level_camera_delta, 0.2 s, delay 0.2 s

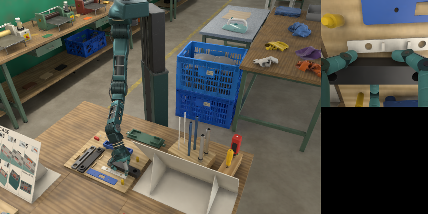R -227 1132 993, 0 100 0, -51 0 86, 69, tips 0 -43 153, 37 21 153, -37 22 153. Base. Camera 1166, -1 59 81, 100 2 0

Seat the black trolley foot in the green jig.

R500501501500500500473t500514500i489494500m509495500 B500500500
